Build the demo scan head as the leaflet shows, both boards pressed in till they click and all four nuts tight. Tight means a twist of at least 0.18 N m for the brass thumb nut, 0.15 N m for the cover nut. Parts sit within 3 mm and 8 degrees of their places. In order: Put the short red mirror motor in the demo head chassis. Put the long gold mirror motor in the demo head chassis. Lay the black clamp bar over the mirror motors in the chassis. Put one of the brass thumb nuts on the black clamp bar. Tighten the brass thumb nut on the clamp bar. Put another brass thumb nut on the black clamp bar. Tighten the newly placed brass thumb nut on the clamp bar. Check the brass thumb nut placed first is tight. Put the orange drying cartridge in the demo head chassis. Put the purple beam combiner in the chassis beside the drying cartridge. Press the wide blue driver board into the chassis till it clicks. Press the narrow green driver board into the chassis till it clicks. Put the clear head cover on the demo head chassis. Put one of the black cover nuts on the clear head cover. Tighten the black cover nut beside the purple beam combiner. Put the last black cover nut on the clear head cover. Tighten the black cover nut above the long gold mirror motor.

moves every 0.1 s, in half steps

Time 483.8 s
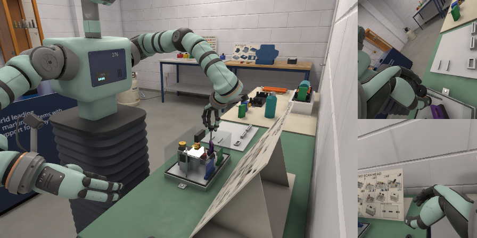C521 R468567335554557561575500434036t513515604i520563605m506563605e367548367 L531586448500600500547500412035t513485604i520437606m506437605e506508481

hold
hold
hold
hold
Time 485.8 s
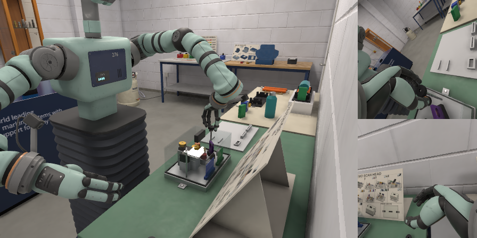C521 R467567335554557561575500434036t513515604i520563605m506563605e367548367 L531586448500600500547500412035t513485604i520437606m506437605e506508481

hold
hold
L497478503
L498458505
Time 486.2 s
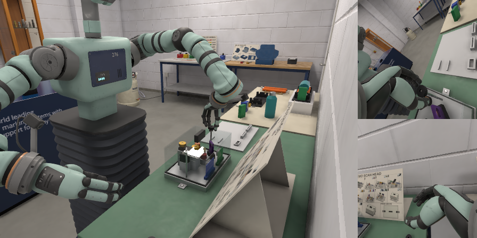C521 R468567335554557562575500434036t513515604i520563605m506563605e367548367 L531585448500600500547500412035t513485604i520437606m506437605e506507481

L500448506
L501448508500496500500
L506464517500492500500
L515482522500488500500
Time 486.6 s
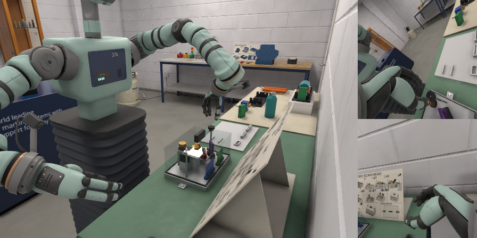C521 R467567335554557562575500434036t513515604i520563605m506563605e367548367 L532575450500600500549499413035t513485604i520437606m506437605e506499483

L519490527500486500500
L517492528500486500500
L517492528500484500500
L517492530500484500500
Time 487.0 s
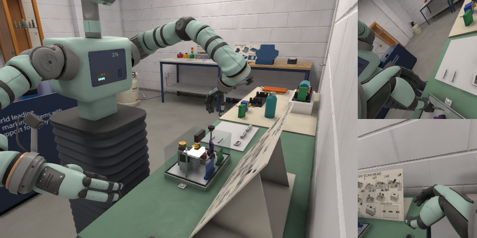C521 R468567335554557562575500434036t513515604i520563605m506563605e367548367 L536574455500600500559499419035t513485604i520437606m506437605e509498487

L518492532500484500500
L517492530500484500500
L519492529500484500500
L519492529500484500500
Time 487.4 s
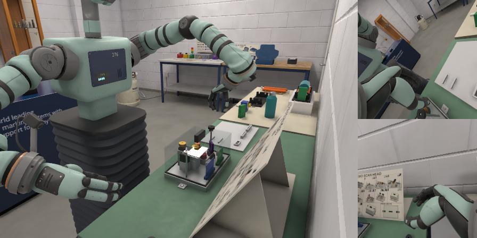C521 R467567335554557561575500434036t513515604i520563605m506563605e367548367 L540572461500600500568499427035t513485604i520437606m506437605e513497492

L517492530500484500500
L517492528500484500500e518506525
L516492526500484500500e520510525
L516492526500486500500e515508524
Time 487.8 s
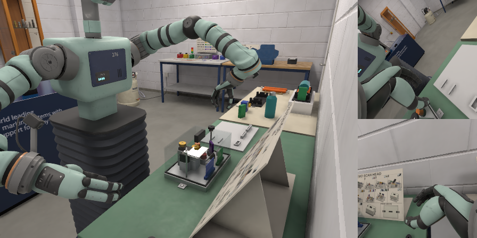C521 R467567335554557562575500434036t513515604i520563605m506563605e367548367 L545571466500600500577500436035t513485604i520437606m506437605e516497498

L516492526500486500500e512506521
L517492528500486500500e511504517
L517490528500484500500e509502512
L517494530500484500500e509506518
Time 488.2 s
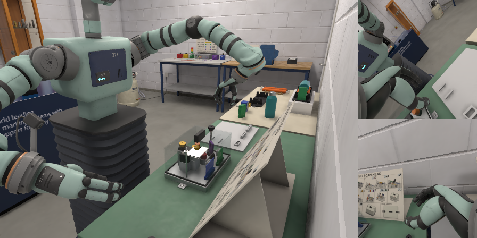C521 R468567335554557562575500434036t513515604i520563605m506563605e367548367 L549570472500600500584500446035t513485604i520437606m506437605e519497502

L517492530500484500500e512508521
L517492530500484500500e517512528
L519490529500484500500
L520494531500484500500
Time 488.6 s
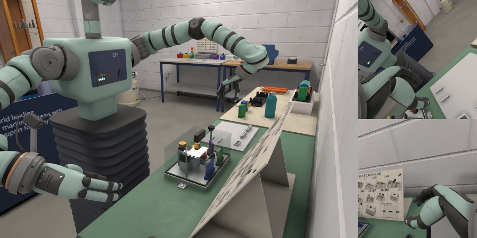C521 R468567335554557562575500434036t513515604i520563605m506563605e367549367 L553569478500600500590500456035t513485604i520437606m506437605e522498508

L517492528500484500500
L514492527500484500500
L516492526500486500500
L517494528500486500500e511516524
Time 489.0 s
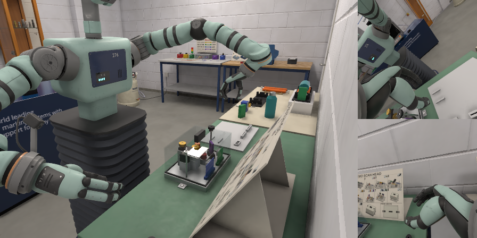C521 R467567335554557561575500434036t513515604i520563605m506563605e367549367 L557567483500600500595500468035t513485604i520437606m506437605e523499512

L520492531499484498500
L521492533499482498500
L511496524500488500500
hold
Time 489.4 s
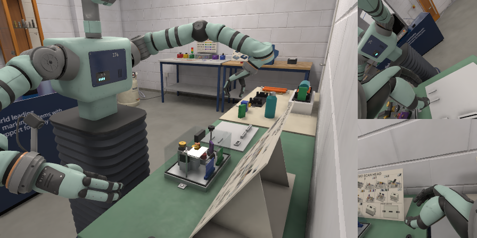C521 R468567335554557561575500434036t513515604i520563605m506563605e367549367 L561566488500600500598500479035t513485604i520437606m506437605e525500517

L499496503
hold
hold
hold
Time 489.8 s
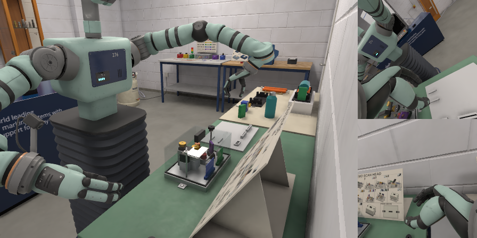C521 R467567335554557562575500434036t513515604i520563605m506563605e367549367 L561566488500600500598500479035t513485604i520437606m506437605e525500517

hold
hold
B508501500
B521502500
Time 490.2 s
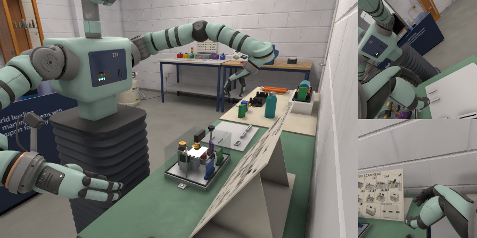C521 R468566335554557561575499434036t513515604i520563605m506563605e369549367 L561566488501600500598499479035t513485604i520437606m506437605e526500517

B534503500
B541504500
B540504500
B532503500
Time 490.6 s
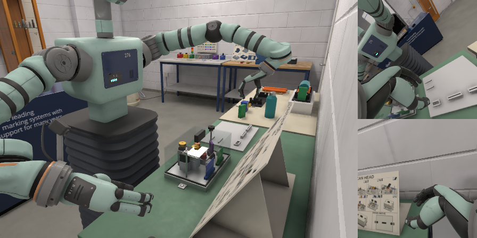C521 R485568327554557562575500434036t513515604i520563605m506563605e384549360 L578567480500600500598500479035t513485604i520437606m506437605e541501509

B518502500
hold
hold
hold
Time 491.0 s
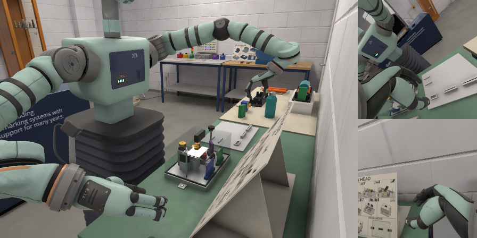C521 R487566326554558561575499434036t513515604i520563605m506563605e386548358 L581566479501600500598499478035t513485604i520437606m506437605e545499509

hold
hold
hold
hold
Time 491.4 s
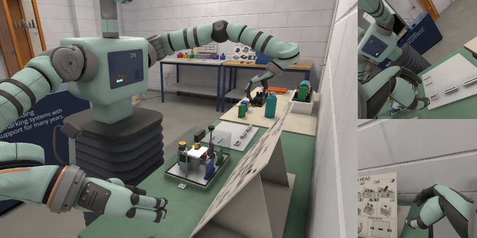C521 R488567325554557562575500434036t513515604i520563605m506563605e388549358 L582567478500600500598500479035t513485604i520437606m506437605e545501507

hold
hold
hold
hold
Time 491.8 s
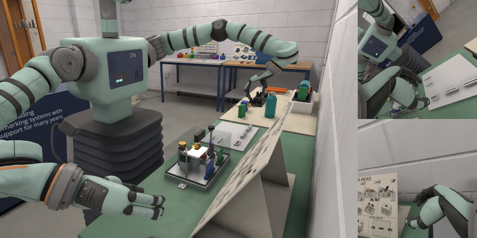C521 R487567326554557561575500434036t513515604i520563605m506563605e387548358 L581566479501600500598499479035t513485604i520437606m506437605e545500508

hold
hold
hold
hold
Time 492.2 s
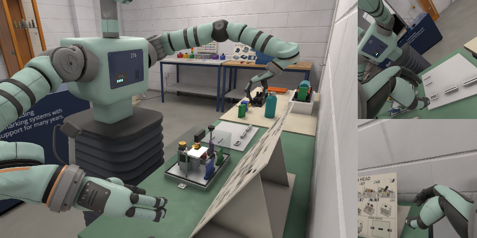C521 R488567326554557562575500434036t513515604i520563605m506563605e387549358 L581566479500600500598500479035t513485604i520437606m506437605e545500508

hold
hold
hold
hold
